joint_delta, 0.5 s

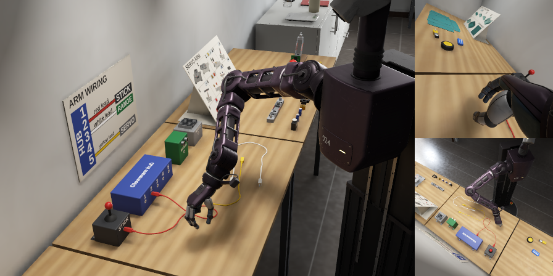R joints 35 70 -79 120 11 -42 88, 396 -222 78, 2 21 -98, 100 -5 1, 25, tips 12 20 104, 20 58 105, 6 58 105, -8 34 56, -18 33 50. Torso joints 770. Base. Camera 832 795 1003, -36 -79 -50, -90 43 -4

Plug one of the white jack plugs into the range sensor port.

R500498500501499496501501t500500500i500500500m500501500r500500500l500500500 B470449333
